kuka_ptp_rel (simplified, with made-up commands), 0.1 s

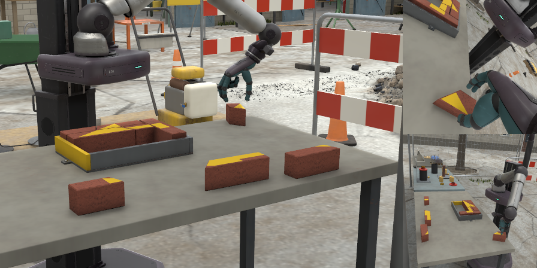R joints -67 64 -30 70 25 90 168, 358 351 889, 0 1 -100, -69 -73 0, 58, tips 15 10 125, 24 83 126, 6 83 125, -10 41 66, -22 39 60. Torso joints 735. Base. Camera 1632 -1463 1340, -60 76 -25, 79 62 0

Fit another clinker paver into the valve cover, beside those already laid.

PTP_REL {A1 0.01, A2 0.56, A3 0.17, A4 0.01, A5 0.19, A6 -0.56, A7 0.02}
GRIP(57.9)
